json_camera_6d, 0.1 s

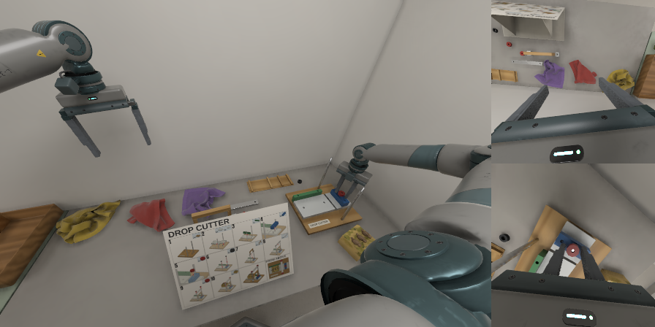R 498 152 845, 0 77 64, 64 49 -59, 40. L -380 -55 508, 0 77 64, -89 30 -35, 128. Base. Camera 1571, 0 -76 -64
{"right": {"position": [0.498, 0.152, 0.845], "rotation": [0.770, -0.411, 0.488, 0.638, 0.492, -0.592], "gripper": 0.040}, "left": {"position": [-0.380, -0.055, 0.508], "rotation": [0.462, 0.570, -0.679, -0.887, 0.296, -0.354], "gripper": 0.128}, "base": [0.000, 0.000, 0.000]}

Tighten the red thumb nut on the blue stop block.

{"right": {"position": [0.498, 0.152, 0.845], "rotation": [0.205, -0.628, 0.751, 0.979, 0.130, -0.158], "gripper": 0.040}, "left": {"position": [-0.380, -0.055, 0.508], "rotation": [0.462, 0.571, -0.679, -0.887, 0.296, -0.354], "gripper": 0.128}, "base": [0.000, 0.000, 0.000]}
